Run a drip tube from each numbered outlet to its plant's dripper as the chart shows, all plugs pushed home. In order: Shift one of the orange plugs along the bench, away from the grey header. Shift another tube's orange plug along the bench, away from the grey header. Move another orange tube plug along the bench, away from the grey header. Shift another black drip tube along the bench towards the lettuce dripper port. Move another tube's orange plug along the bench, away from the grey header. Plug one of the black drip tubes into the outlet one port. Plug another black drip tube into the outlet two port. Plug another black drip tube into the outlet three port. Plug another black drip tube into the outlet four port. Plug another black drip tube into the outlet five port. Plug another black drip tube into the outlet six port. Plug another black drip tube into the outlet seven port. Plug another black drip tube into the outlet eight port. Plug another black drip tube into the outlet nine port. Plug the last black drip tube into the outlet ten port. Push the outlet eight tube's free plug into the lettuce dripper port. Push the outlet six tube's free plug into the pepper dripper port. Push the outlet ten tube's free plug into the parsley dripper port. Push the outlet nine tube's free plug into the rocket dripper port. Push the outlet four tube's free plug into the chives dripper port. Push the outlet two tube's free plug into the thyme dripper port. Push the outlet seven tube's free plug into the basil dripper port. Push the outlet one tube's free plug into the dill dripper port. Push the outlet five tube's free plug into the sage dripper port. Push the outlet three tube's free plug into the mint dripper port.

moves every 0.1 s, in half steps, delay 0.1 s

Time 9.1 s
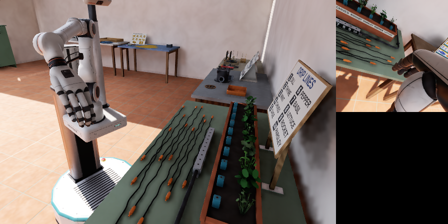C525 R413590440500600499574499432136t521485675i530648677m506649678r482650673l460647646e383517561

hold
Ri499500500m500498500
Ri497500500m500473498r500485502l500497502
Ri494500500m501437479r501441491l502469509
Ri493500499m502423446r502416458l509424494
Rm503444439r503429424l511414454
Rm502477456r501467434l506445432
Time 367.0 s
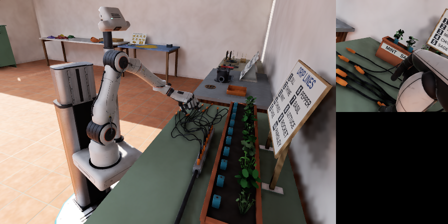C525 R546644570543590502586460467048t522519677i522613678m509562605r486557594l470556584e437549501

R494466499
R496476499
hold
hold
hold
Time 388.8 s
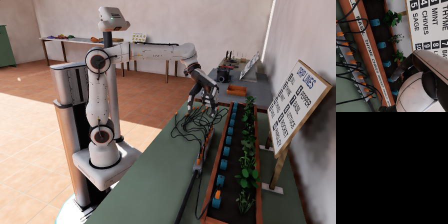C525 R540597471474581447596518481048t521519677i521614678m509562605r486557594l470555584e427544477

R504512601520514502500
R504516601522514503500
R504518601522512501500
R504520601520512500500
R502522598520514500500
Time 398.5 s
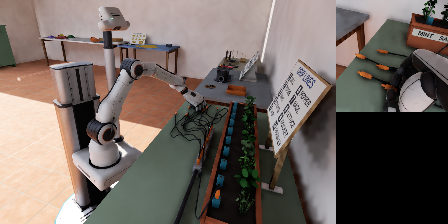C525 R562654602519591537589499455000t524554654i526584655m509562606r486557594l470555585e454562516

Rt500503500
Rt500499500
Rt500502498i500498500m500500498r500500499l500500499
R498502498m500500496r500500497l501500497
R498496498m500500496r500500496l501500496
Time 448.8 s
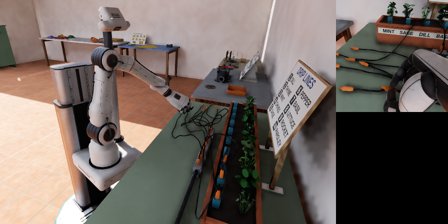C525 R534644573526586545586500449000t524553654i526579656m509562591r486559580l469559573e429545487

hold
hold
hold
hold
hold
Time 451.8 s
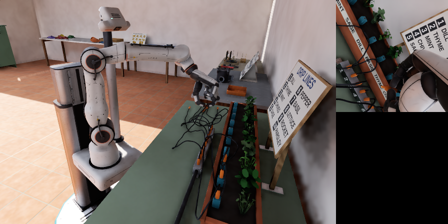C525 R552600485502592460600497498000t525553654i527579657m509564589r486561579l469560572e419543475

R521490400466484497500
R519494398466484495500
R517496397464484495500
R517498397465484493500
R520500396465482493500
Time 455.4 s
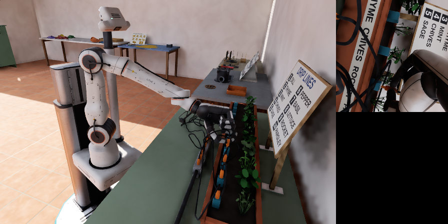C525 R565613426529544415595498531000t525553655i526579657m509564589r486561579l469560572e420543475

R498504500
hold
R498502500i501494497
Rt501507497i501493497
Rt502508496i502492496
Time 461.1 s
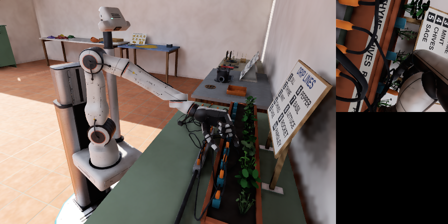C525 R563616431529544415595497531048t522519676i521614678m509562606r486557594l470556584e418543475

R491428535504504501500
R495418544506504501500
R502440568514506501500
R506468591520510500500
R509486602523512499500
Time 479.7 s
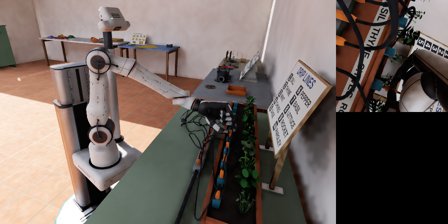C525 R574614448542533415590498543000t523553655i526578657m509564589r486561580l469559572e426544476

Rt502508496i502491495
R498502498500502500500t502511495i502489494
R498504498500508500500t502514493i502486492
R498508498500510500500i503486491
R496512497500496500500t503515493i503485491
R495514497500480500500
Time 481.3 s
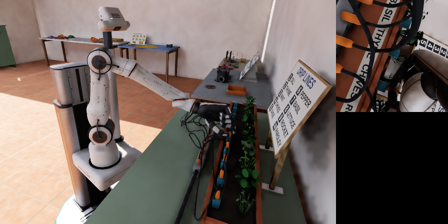C525 R574617448543533416590498545000t522554654i526579657m509564589r486561580l469559572e427544476

hold
R498504500500502500500
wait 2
Rt504511495i503488493
Rt501504499i501496498
Rt500499500i500501500
hold
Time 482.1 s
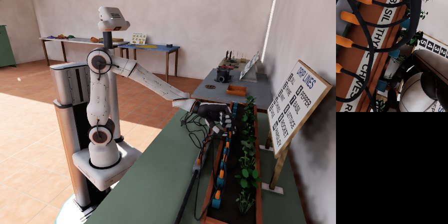C525 R574617448541533415590498543000t523553654i527579657m509564589r486561580l469559572e427544476

Rt500498500i499502500
Rt500497500i499503500
R498498498t501494500i499507500m500499502r500499502l500499502
Ri499505500m500499508r500500505l500500504
Rt502498500m500499508r500498505l501497507
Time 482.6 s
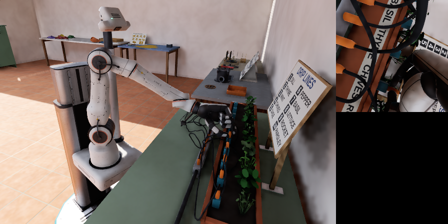C525 R574618448541533415590498543005t522548654i525585657m509564590r486560581l469559573e427544476

Rm500500509r500497509l501499504
R497498504m500500504l501497507
R490494516i500499499m500500503r500501505
R481486531m500500503r500500503l501498504
R481468535r500500503l501500502
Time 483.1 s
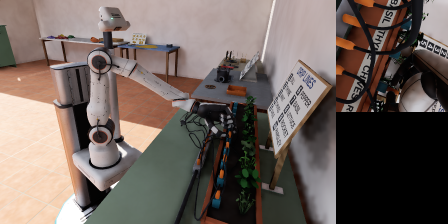C525 R573617449541533415590498543006t524547654i525586657m509563600r486558591l469556582e427544476

R483450531m499500503r500499502
R489432534504502503500m499500503
R491422541507504504500
R499440563519510508500m500499502
R504472587530516512500
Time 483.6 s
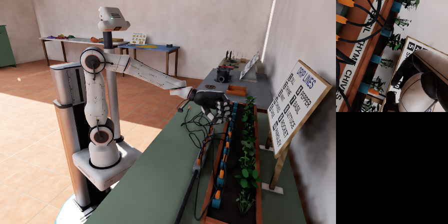C525 R569603459540536416591498542005t524547654i525586656m509562604r486558593l470556584e419543475

R508498600534518513500
R506506599534518513500
R506506599536518512500
R506506597537518510500
R508510598537518508500
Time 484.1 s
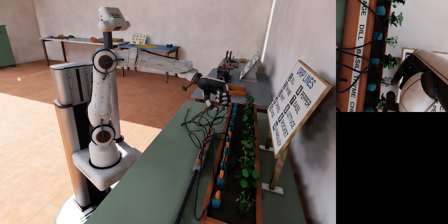C525 R570602486522564426596499527005t524547654i525586657m509561605r486558593l470556584e431544480

R509512596537518508500
R507514593538516506500
R506516591536516503500
R505520593536518503500i501500500
R506524591536516503500
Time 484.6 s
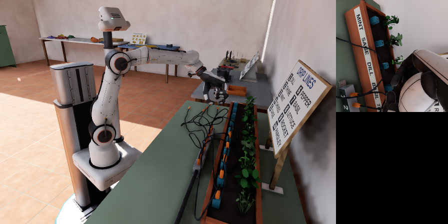C525 R571608517505588452600499509005t524547654i525586657m509561605r486558593l470556584e446549490

R506526589536516501500
R506528587537516499500i499500500
R504532587535516497500
R504538587536516495500
R505540585536516495500
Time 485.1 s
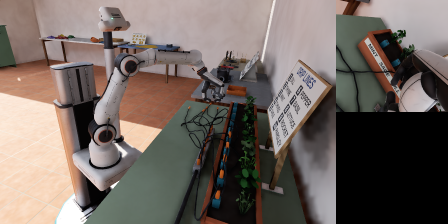C525 R572616541499598480600500495005t524547654i525586657m509561605r486558593l470556584e452552495

R503540582536516495500
R503544582534516493500
R504544580532516492500
R503546584534516493500
R505546583535516491500
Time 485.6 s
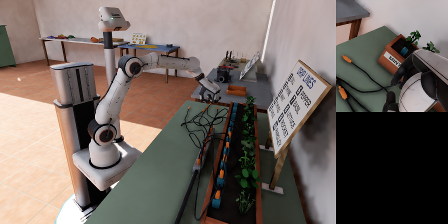C525 R573628566502599511598500479005t524547654i525586657m509561605r486557593l470556584e455555501

R503546582533516488500
R503546582533516488500
R503548576529514488500
R503548564525510489500
R502546541516506493500
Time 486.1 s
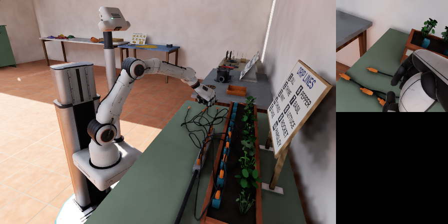C525 R575640591514592538594500465005t524547654i525586657m509561605r486557593l470556584e458559508

R503542517
R502524502
R500506498
hold
hold
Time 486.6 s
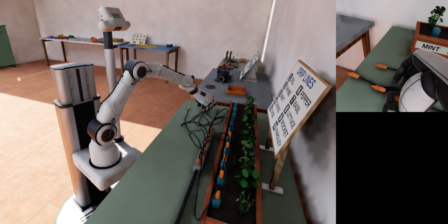C525 R576649597517588544593500463005t524547654i525586657m509561605r486557593l470556584e460562511

hold
hold
hold
R500498498
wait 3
R506498511
R511498525
R512498531
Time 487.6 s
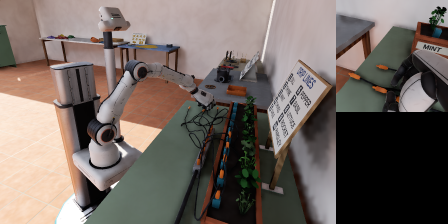C525 R577649599517588544593500463005t524547654i525586657m509561605r486557593l470556584e460563512

R510500529
R508504518
R505510507
R500510502
R496512499
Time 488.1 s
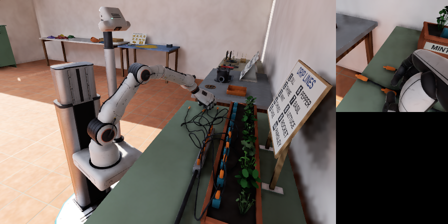C525 R579650604517589543593500463005t524547654i525586657m509561605r486557593l470556584e463567516

R489508502
R483502505
R480500508
R482502507
R489504502i500499500
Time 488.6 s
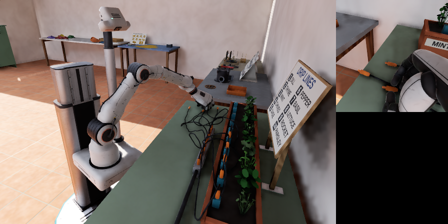C525 R576652606517588544593500463005t524547654i525586657m509561605r486557593l470556584e462567517

R496506497
R500510498
R503512496
hold
hold
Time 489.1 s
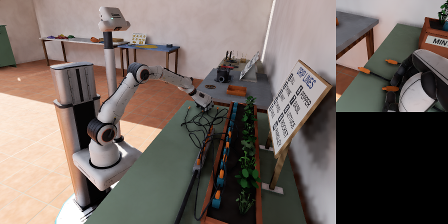C525 R576654606517588544593500463004t524547654i525585656m509561605r486557593l470556584e462567517

hold
Rt500501500
Rt500505500i500496500
hold
Rt500504500i500496500
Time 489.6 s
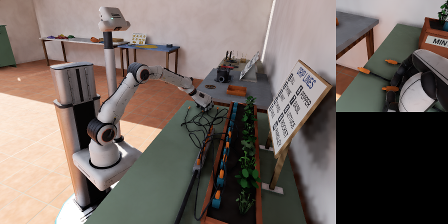C525 R576654606518588543593500463001t524550654i525584656m509561605r486557593l470556584e462567517

Rt500503500i500499500
Rt500503500i500501500
Rt500499500i500499500
Rt501502498i501496498m500501499r500500499l500500499
Ri501495498m500500496r500500497l500501497
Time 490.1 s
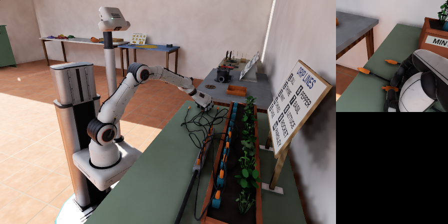C525 R576654606518588543593500463000t524553654i526583656m509561605r486557593l470556584e462567517

R498498500t501503498m500500496r500500496l500500496
R498488500t500503499i500496499m500500495r500500496l501501496
R498478500t500504499i500496499m500500496r500500496l501501497
R498468498t500505498i500495498m500500496r500501496l501501497
R498464498t500506498i501494498m500500496r500501496l500501497
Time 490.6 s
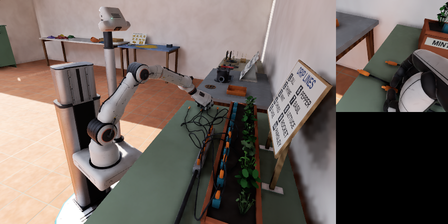C525 R576652606517588543593500463000t525553654i526580656m509562598r486558588l470557579e462567517

R500462498t500505498i501495498m500500496r500501496l500501497
R500470500t500504498i501496498m500500496r499501496l500501497
R500476498m500500496r499501496l500501497
R498486500m500501496l500501497
R498492498r500502498
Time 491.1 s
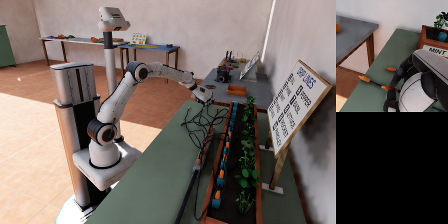C525 R576644606517588543593500463000t525553654i526580656m509562592r486559581l469559574e461565516

hold
R500498498m500501499r500502499
hold
R500480500
R498456498
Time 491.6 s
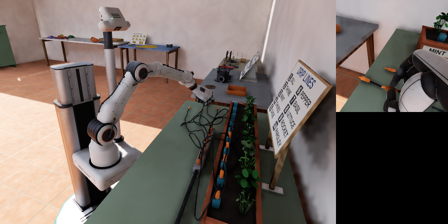C525 R576644606517588543593500463000t525553654i526580656m509564590r486561580l469559573e460565516

R499434484496498501500
R501424464489494504500
R502428439480488506500t501505498i501495498
R503440417472482508500
R505450409469480510500t500505498
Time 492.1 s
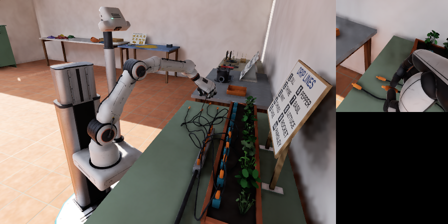C525 R576627596512593535595499469000t525553654i526580656m509564589r486561580l469559573e458561511

R505452407468480508500t500506497i500494497
R503452405466480507500t501507496i501493496
R503452405466480507500t501508496i502492496
R503454407466480505500t501510495i502491495
R503456405465482503500i502490495
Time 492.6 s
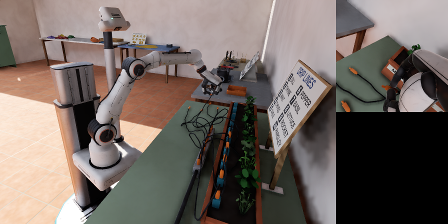C525 R577614569502600507599498488000t525554654i527580656m509564589r486561580l469559573e458558504

R503458405465482501500
R503462405465480501500t501511495
R502464402464480499500
R502468402464482499500
R502472402464482497500
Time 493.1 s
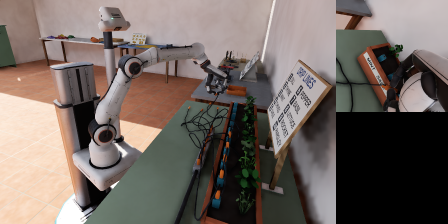C525 R578604542505597475600497507000t525554654i527580657m509564589r486561580l469559572e455554497

R502476400462480494500
R500480402463480492500
R500482400465480491500
R499486398465480491500
R499488398466480489500
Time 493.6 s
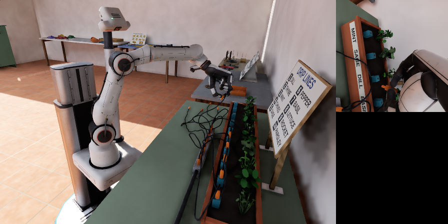C525 R580597513518583447596496527000t525554654i527580657m509564589r486561580l469559572e446549489

R499490396464480486500
R499492396464480484500
R501494396467480483500
R500494394467480481500
R500508404471482482500
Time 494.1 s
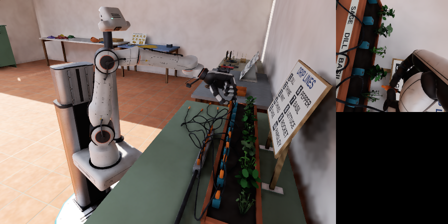C525 R582594483540558429589494546000t525554654i527580657m509564589r486561580l469559572e432544479

R498528420477486485500
R498544451484490490500
R497544483
R498532498t500510495
R498512500
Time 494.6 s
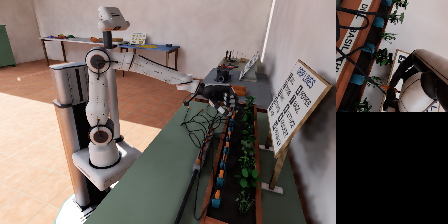C525 R583602469552542426583494555000t525554654i527580657m509564589r486561580l469559572e425544476

hold
Rt500507497i500493496m500501499r499501499
Rt500504498i500495497
hold
Rr500500499
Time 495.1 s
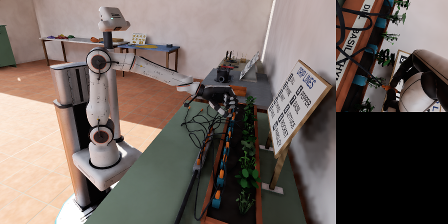C525 R583603469552542426583494555000t525554654i526580656m509565589r485562580l469559572e426544476

R498500500
R498508500498500500500
R498516500496502497500
R498520498496502497500
R498522500496500497500t500505498
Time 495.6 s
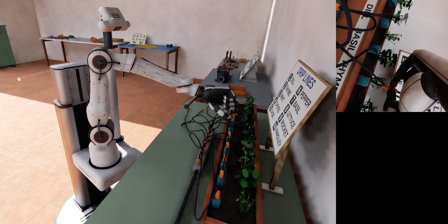C525 R583605469552541425584494555000t525553654i526580656m509565589r486561579l469559572e426544476

R498522500496500497500
R498522500496500497500
R498520500496500497500t501506497i501494497
R498520500496500497500t501505498i501495498
R498512500
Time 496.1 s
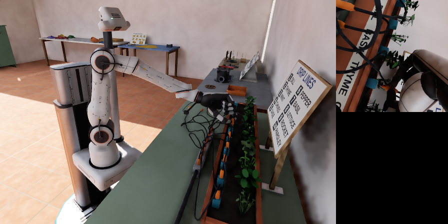C525 R583611469553537424584494555000t525553654i526580656m509565589r486561579l469559572e429544477

R498504500t500505498
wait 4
R498498500
hold
hold
R496502501500500502500
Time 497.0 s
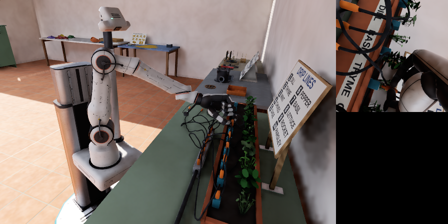C525 R583612469553536423583494555000t525553655i526580657m509565589r486561579l469559572e430544477

R496504501499500504500
R498506500
R498506498
R498506498
R498504500
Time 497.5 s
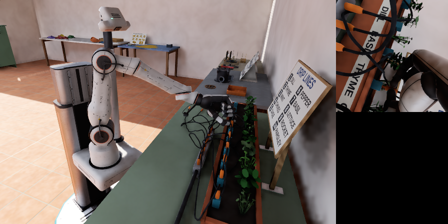C525 R582614469552537423584496555000t525553655i526580657m509565589r486561579l469559572e430544477

hold
Ri501495497
Rt501506497i501494496
Rt501508497i501493496
R498502498500502500500t502510496i502490495m500499501
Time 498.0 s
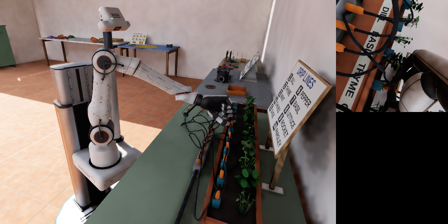C525 R582614470552537423584496555000t524553654i526580656m509565589r486561579l469559572e431544478

R500504498500508500500t503513494i503487493
R500508498500512500500t503514493i503486492
R498512498498496500500t502515493
R495514495498478500500
R493512494500472500500
